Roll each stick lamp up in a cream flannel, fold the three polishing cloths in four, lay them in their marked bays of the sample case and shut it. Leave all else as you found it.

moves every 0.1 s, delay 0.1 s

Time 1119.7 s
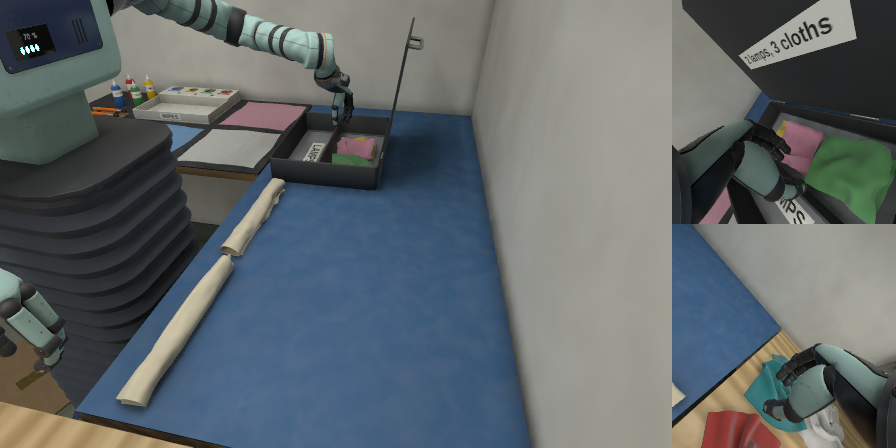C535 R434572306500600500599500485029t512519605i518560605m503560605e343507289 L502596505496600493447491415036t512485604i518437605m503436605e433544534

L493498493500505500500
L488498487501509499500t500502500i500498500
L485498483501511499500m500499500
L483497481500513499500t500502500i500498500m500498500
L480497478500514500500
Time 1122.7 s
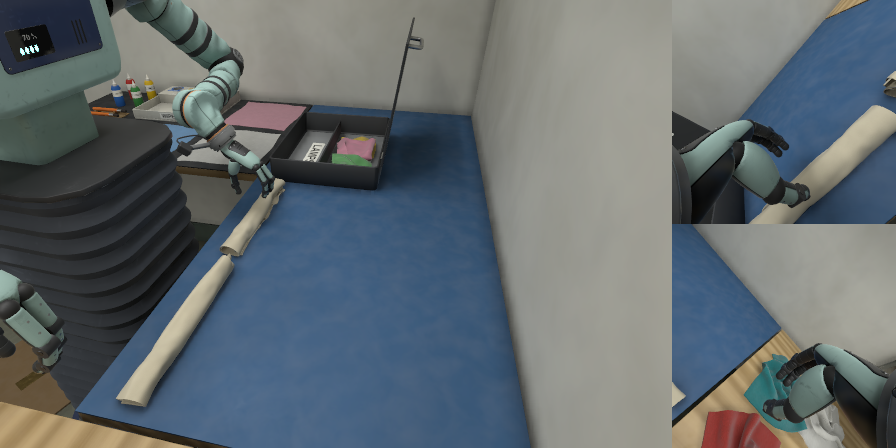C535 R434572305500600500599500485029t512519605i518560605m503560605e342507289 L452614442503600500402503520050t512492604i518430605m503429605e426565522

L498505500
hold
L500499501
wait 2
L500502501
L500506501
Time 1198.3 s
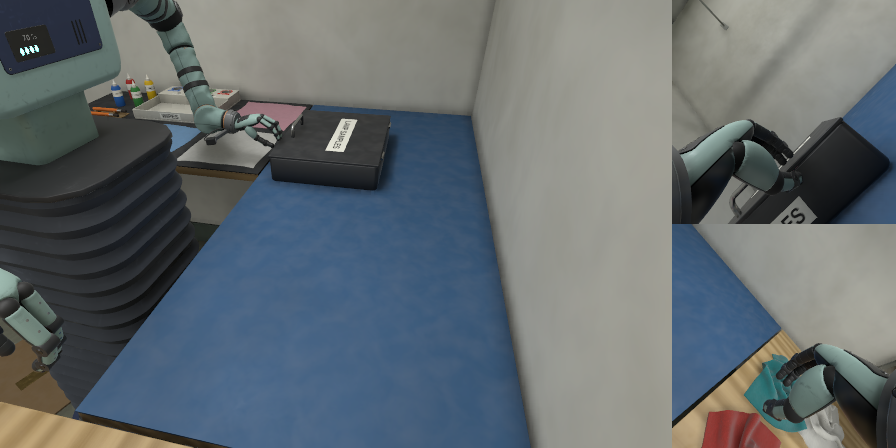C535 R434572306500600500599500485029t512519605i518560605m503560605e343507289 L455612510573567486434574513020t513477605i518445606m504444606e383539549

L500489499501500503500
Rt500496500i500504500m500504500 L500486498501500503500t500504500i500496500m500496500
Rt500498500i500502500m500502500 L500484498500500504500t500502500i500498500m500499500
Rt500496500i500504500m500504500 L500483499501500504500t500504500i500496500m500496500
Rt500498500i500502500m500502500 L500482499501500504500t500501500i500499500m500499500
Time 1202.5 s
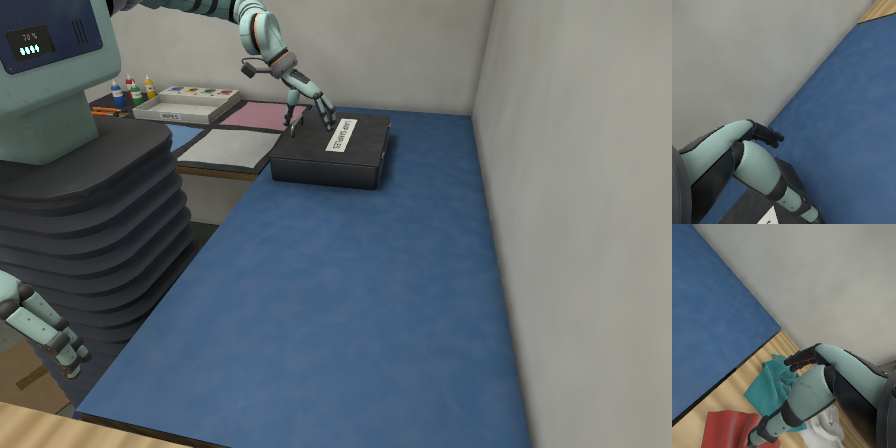C535 R434572305500600500599500485081t512490603i518589604m503590605e342507289 L484582462500600500403500525081t512510603i518411604m503410606e436531538

hold
hold
hold
hold
hold
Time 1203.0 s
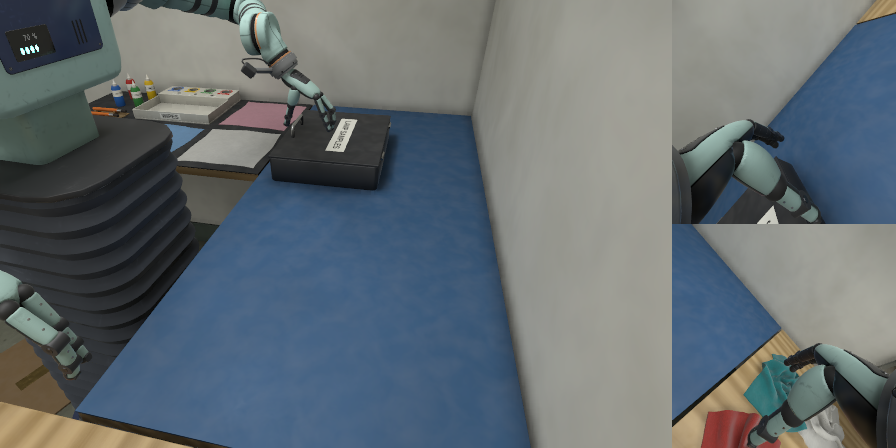C535 R434572305500600500599500485081t512490603i518589604m503590605e342507289 L484582462500600500403500525081t512510603i518411604m503410606e436531538

done
